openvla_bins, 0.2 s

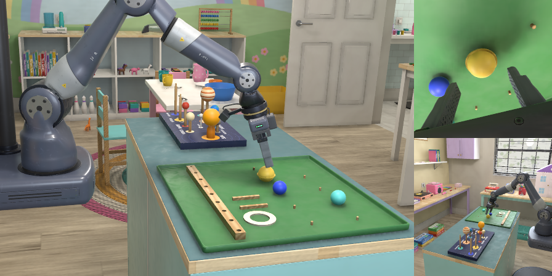R 160 53 1410, 27 92 27, 1 -29 96, 67. Base. Camera 523, 3 -96 -29

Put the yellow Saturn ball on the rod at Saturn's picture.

128 138 132 128 128 128 156 128 128 128
